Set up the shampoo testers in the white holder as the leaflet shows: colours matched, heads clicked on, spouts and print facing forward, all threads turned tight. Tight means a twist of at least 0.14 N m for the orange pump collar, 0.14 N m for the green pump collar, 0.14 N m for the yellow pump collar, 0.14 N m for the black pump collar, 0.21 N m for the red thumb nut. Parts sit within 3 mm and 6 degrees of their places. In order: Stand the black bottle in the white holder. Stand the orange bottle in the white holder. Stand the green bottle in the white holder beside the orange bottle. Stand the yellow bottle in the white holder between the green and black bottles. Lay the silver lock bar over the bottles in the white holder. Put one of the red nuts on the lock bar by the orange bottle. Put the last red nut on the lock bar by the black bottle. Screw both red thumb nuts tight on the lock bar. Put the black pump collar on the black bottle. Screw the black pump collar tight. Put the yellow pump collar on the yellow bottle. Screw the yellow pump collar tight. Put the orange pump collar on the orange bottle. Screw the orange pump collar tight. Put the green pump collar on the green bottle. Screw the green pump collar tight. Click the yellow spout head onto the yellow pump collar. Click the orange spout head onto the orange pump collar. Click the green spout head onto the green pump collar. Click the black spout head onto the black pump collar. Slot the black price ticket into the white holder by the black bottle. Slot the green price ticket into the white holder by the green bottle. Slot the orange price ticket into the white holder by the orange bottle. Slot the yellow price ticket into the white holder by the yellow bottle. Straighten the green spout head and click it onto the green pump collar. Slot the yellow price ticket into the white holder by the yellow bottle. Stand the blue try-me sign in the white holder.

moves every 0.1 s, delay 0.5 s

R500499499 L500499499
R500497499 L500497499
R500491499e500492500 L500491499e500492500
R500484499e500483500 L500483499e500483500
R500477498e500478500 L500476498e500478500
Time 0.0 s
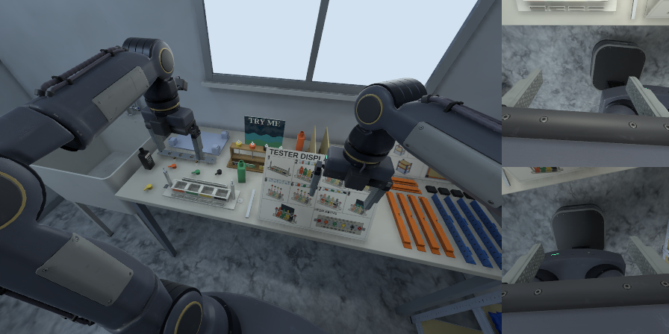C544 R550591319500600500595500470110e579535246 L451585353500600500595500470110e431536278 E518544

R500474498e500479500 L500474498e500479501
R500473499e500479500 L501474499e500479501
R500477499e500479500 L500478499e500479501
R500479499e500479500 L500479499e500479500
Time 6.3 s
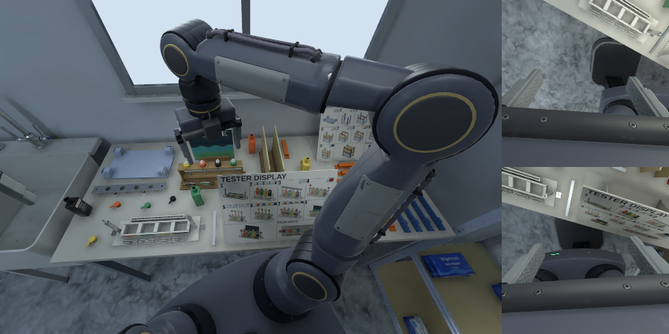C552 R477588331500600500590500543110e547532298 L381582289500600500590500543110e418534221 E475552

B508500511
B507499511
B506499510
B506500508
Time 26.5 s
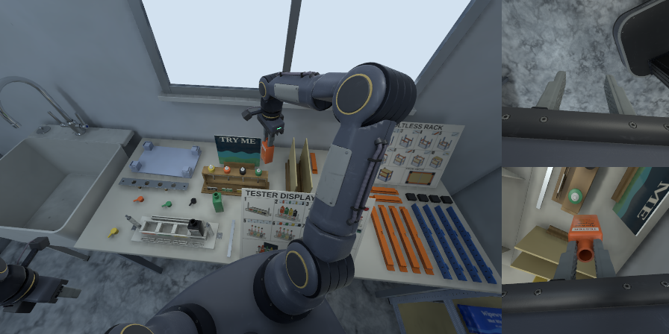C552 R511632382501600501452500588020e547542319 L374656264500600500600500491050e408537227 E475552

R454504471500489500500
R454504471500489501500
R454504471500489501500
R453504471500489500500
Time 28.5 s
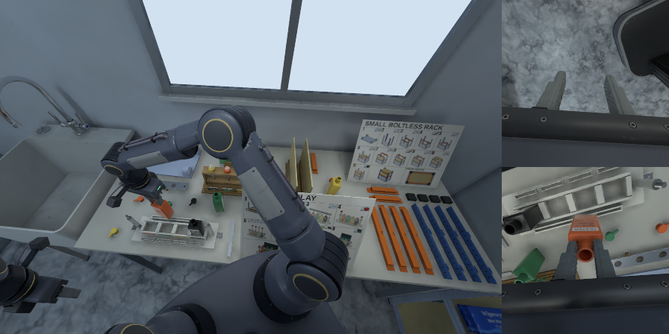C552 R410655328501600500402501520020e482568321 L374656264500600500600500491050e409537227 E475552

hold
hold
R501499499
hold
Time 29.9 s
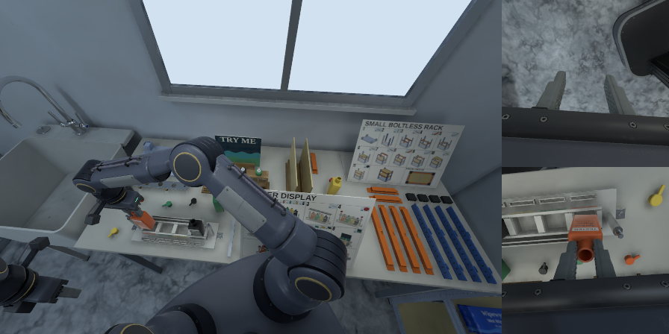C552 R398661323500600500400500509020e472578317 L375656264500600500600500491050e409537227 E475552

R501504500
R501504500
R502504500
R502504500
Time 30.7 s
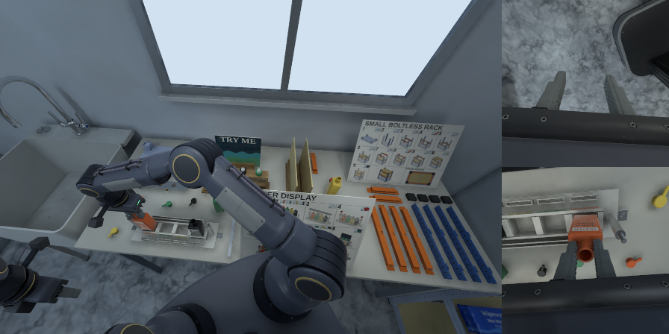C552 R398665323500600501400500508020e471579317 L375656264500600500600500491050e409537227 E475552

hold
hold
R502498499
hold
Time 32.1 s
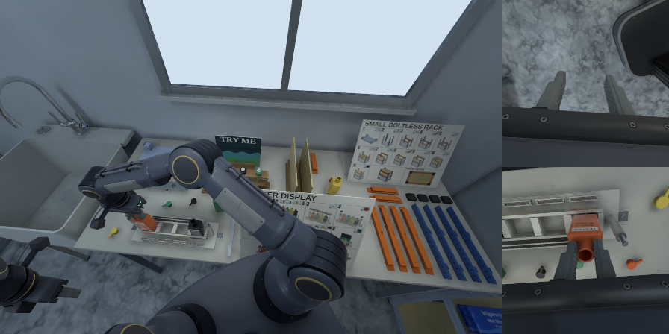C552 R398666323500600501400500507020e471580317 L375656264500600500600500491050e409537227 E475552

R502504500
R501504500
R501503500
R501502500
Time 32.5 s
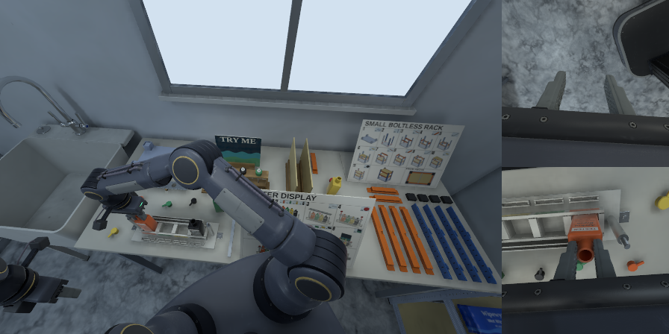C552 R398669323500600501400500507020e471581317 L375656264500600500600500491050e409537227 E475552

hold
hold
R502501500500500501515
hold
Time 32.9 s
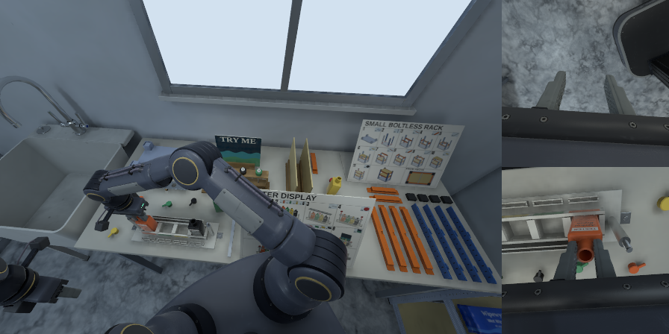C552 R398671323500600501400500507020e470582317 L375656264500600500600500491050e409537227 E475552

hold
hold
hold
hold
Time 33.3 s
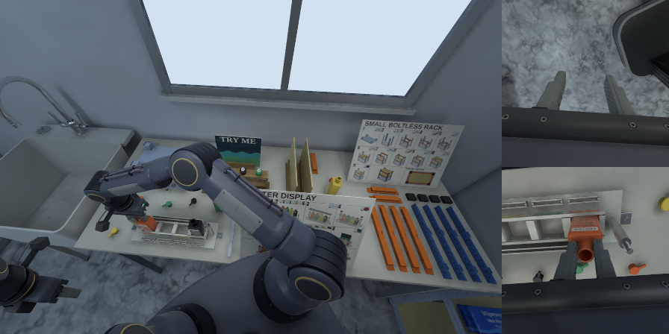C552 R398671323500600501400500507020e470582318 L374656264500600500600500491050e409537227 E475552

hold
R501499499
hold
hold
R501491499
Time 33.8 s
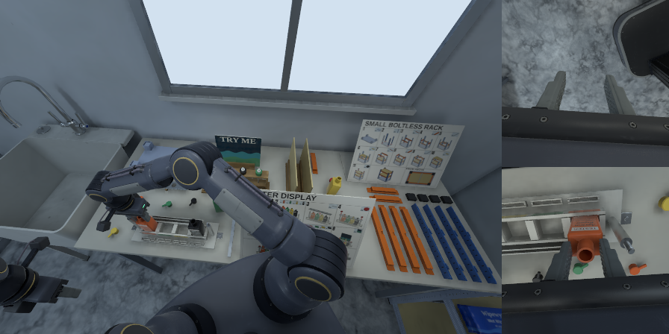C552 R398672323500600501400500507035e470582318 L374656264500600500600500491050e409537227 E475552

R504484500500500500519
R515478504500499500500
R528478510500497500500
R541481516500496500500
R549487517500495500500
R552491518500495500500
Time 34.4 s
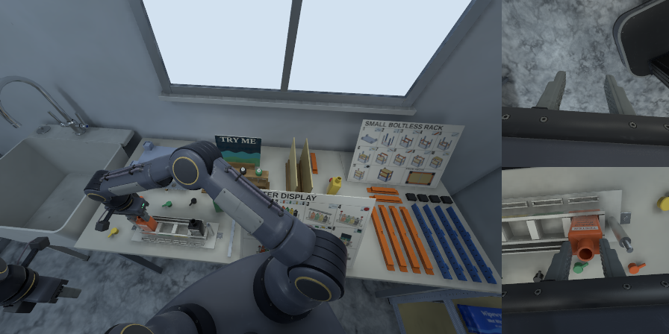C552 R398668323500600501400500507035e471580317 L375656264500600500600500491050e409537227 E475552

R554493519500495499500
R553496519499495499500
R553499518499495499500
R553501519500495500500
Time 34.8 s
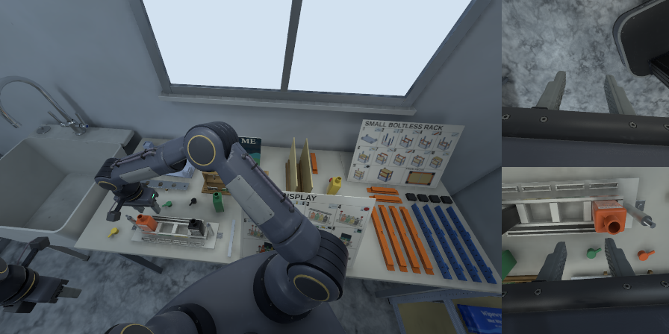C552 R413661329499600501400499502054e484568324 L375656264500600500600500491050e409537227 E475552

R552503519500495500500
R553505519500495500500
R552506518499495499500
R542506514500495499500
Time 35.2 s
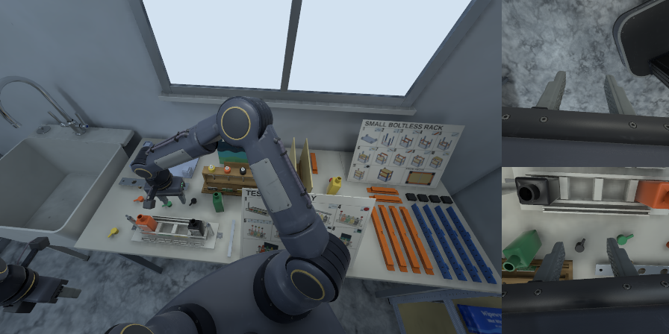C552 R435660337500600501400500495054e502559330 L374656264500600500600500491050e409537227 E475552

R530505510500497500500
R516502505500498500500
hold
hold
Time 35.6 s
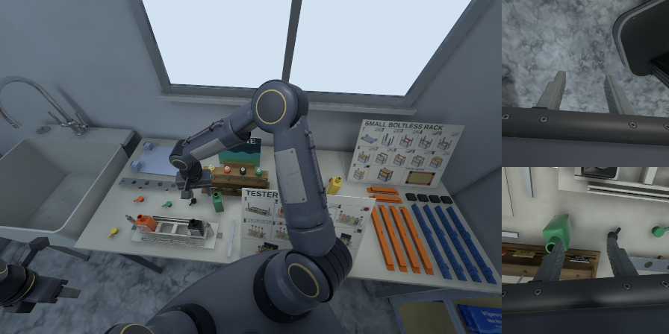C552 R456662345500600500401500487054e518555333 L374656264500600500600500491050e408537227 E475552

hold
hold
R501510499
R501521499500501500500
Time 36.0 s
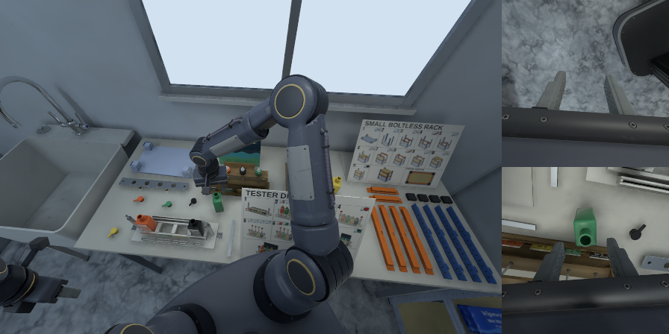C552 R464663348500600500401500484054e523554334 L374656264500600500600500491050e408537227 E475552

R501531499
R500534499
R501532499
R501526499
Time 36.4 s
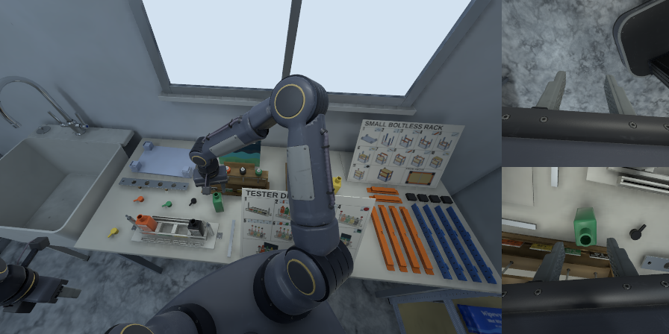C552 R464664348500600500401500484054e523555335 L374656264500600500600500491050e408537227 E475552

R501514500
hold
hold
R501499499500500500474
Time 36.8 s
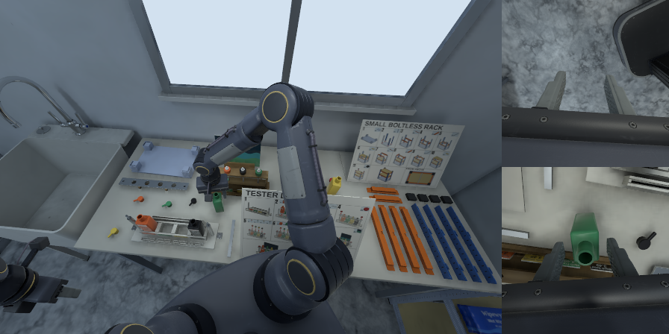C552 R464678348500600500401500484054e517562339 L374656264500600500600500491050e409537227 E475552

hold
hold
hold
hold
hold
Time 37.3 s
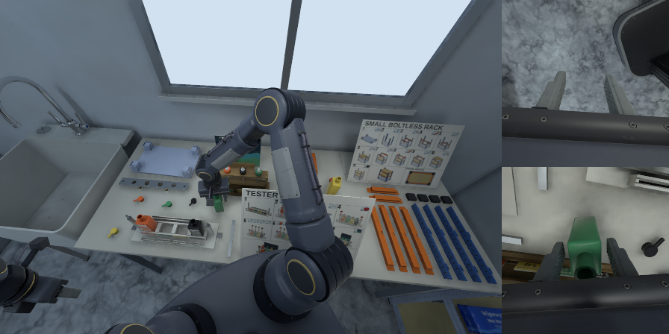C552 R464682348500600500401500485054e515564340 L374656264500600500600500491050e408537227 E475552

hold
hold
hold
R501500499500500500490
hold
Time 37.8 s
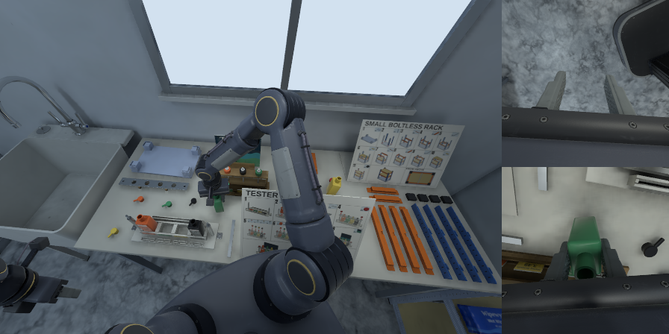C552 R464682348500600500401500485036e515564340 L374656264500600500600500491050e408537227 E475552

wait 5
R500491499500502500500
R496482497500506500500
R486476492500518500500
R476476487500530500500
R470478484501536500500
R468481483501537500500
R467484482500537501500
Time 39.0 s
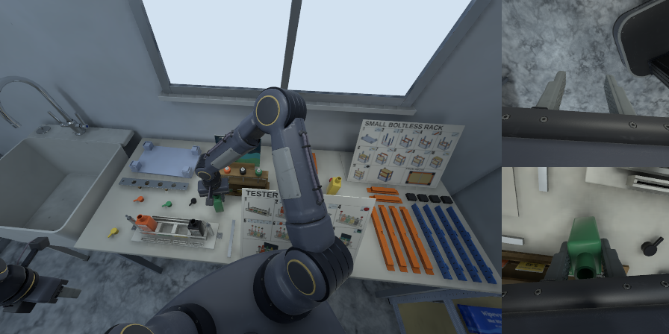C552 R463677347500600500400500491036e516562339 L374656264500600500600500491050e408537227 E475552

R465487481500538501500
R463491480500538500500
R462494479500537500500
R460497479500538501500
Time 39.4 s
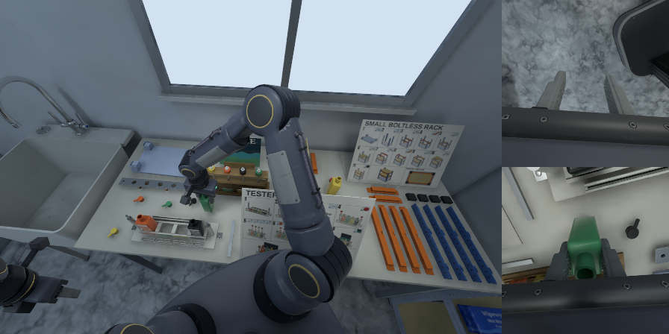C552 R452670341501600500406500535036e507557331 L374656264500600500600500491050e409537227 E475552

R461500479500537501500
R461503479500537501500
R464505480500536500500
R473506484500530500500
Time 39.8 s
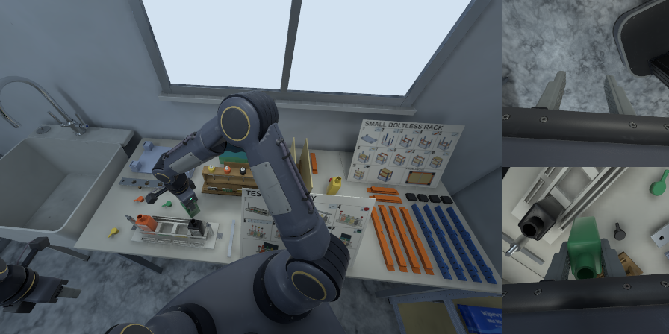C552 R434666332500600500444500583036e495557322 L374656264500600500600500491050e409537227 E475552

R481506489500521501500
R491503495500511501500
hold
hold
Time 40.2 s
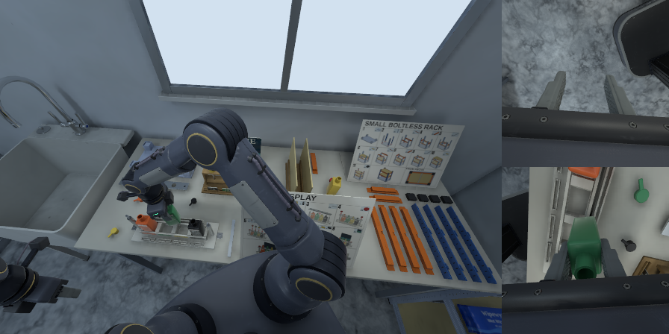C552 R420668325500600500488500599036e481561312 L374656264500600500600500491050e409537227 E475552

hold
hold
hold
R502499500
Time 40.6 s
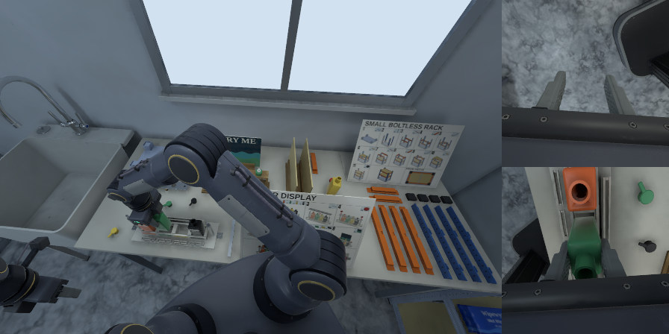C552 R414669322500600500508500600036e476564309 L375656264500600500600500491050e409537227 E475552

hold
R502499500500501500500
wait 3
R501500499
R501501499
R501503499
R501504500
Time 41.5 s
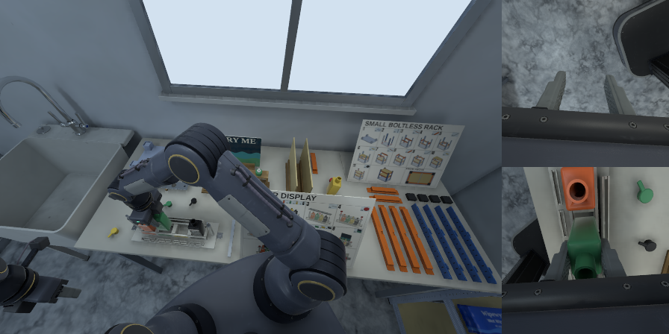C552 R414670322500600500509500600036e477564309 L374656264500600500600500491050e409537227 E475552

R501505500
R501504500
R501504499
R501504499
R502505499
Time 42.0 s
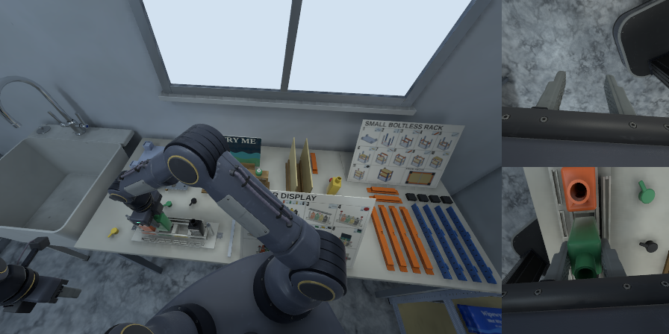C552 R414671322500600500509500600036e476565309 L374656264500600500600500491050e409537227 E475552

R502505500
R501504500
R501504500
R501504499
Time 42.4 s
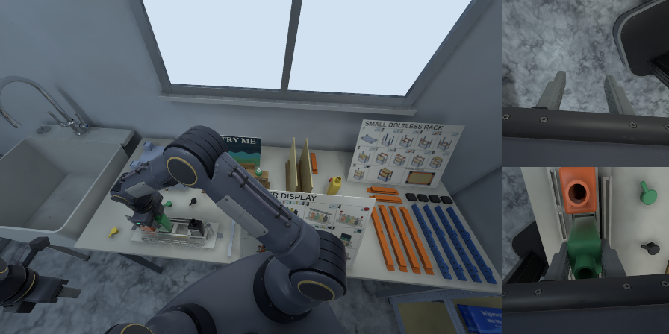C552 R414674322500600500509500600036e475566309 L374656264500600500600500491050e409537227 E475552

R501504499
R501504499
R502504500
R502504500
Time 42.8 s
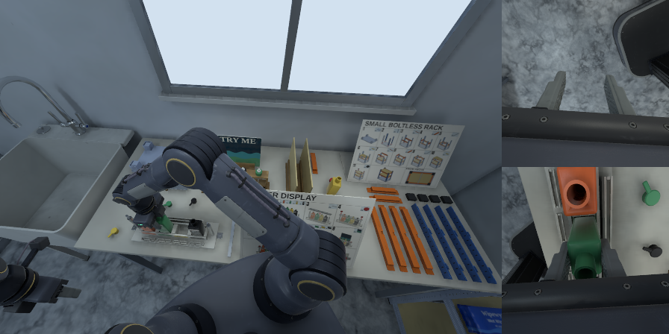C552 R414676322500600500509500600036e474568310 L374656264500600500600500491050e409537227 E475552

R501505500
R501504499
R501502499
hold
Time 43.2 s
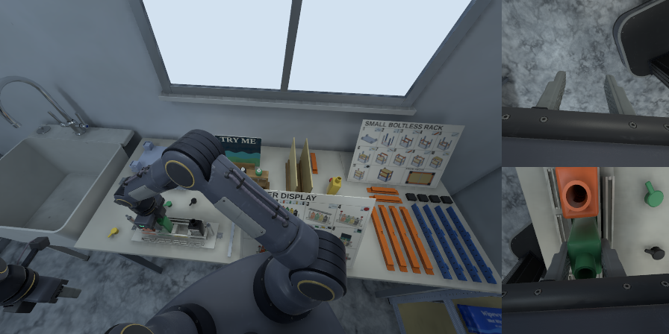C552 R414678322500600500509500600036e473569310 L374656264500600500600500491050e409537227 E475552

hold
R501501500500500500514
hold
hold
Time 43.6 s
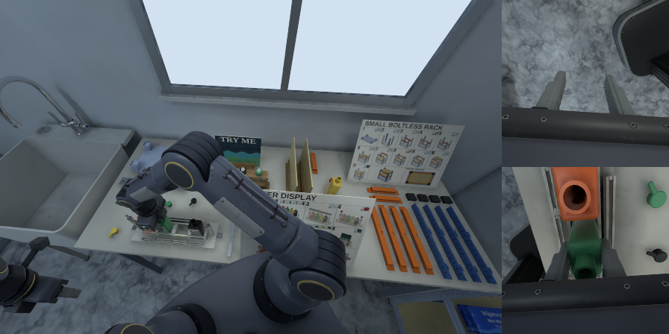C552 R414680322500600500509500600036e473570310 L374656264500600500600500491050e409537227 E475552

hold
hold
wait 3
R502491499
R502482499
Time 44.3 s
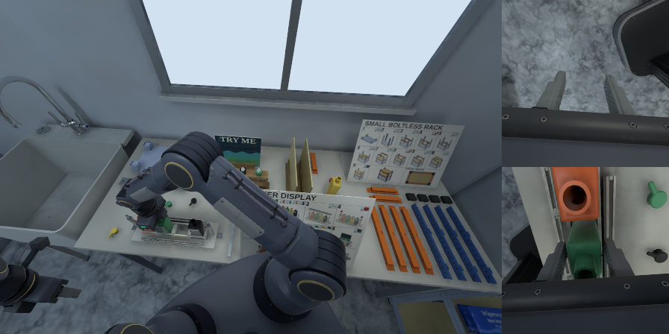C552 R414680322500600500509500600050e473570310 L374656264500600500600500491050e409537227 E475552

R501472499
R503467500500500500492
R513464503
R525464506
R536464509
R542466510500499499500
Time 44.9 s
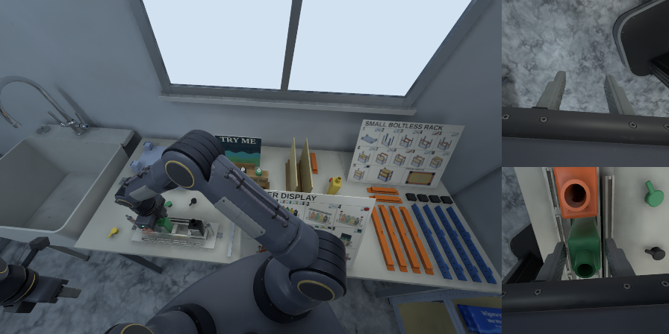C552 R414676322500600500509500600050e475566309 L374656264500600500600500491050e409537227 E475552

R545466510
R545466510
R546465511500500500500
R546466511
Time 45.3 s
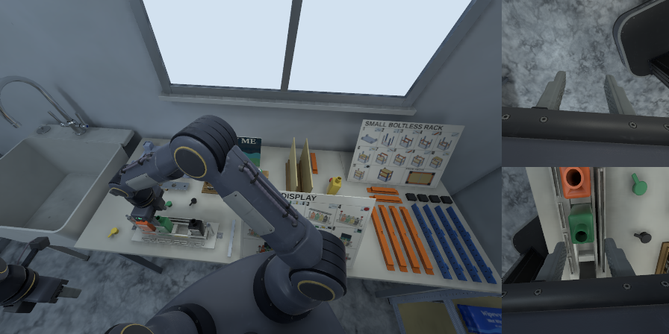C552 R421661324499600500509500600046e486555310 L374656264500600500600500491050e409537227 E475552

R546466511500499500500
R546467511
R548470511
R550474512
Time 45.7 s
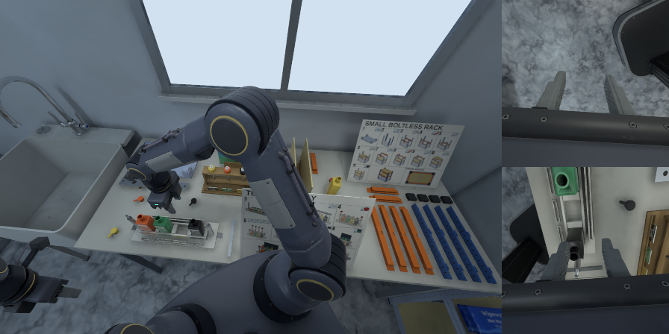C552 R439647328500600500508500600042e504543309 L374656264500600500600500491050e409537227 E475552

R551481513500499499500
R553488513
R555496513
R555501513
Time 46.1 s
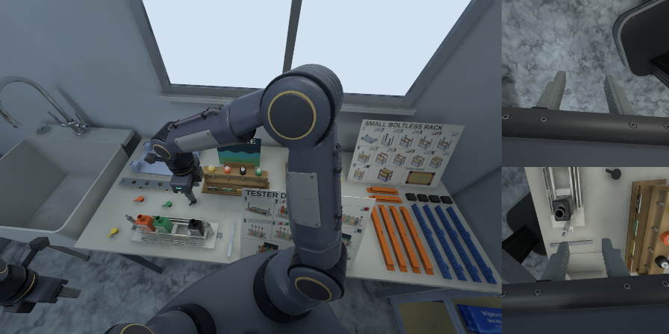C552 R458633333499600500507500600042e525535306 L374656264500600500600500491050e408537227 E475552

R555504513
R556505513
R555505513
R555505514500499500500
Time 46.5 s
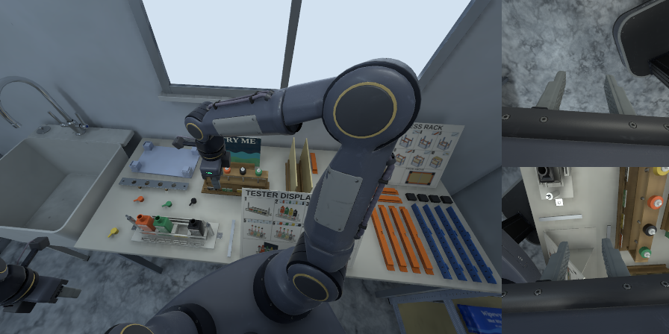C552 R479626339499600500506500600042e542533301 L374656264500600500600500491050e408537227 E475552

R555506514
R556506513
R554507512
R553509512500499499500
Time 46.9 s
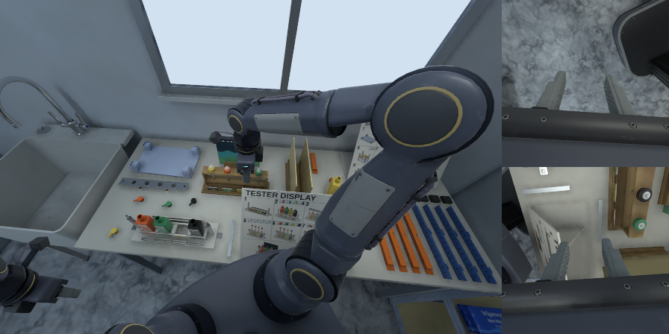C552 R502628344499600500506500600042e554533295 L374656264500600500600500491050e408537227 E475552

R554512513
R554514513
R553516513
R552517513
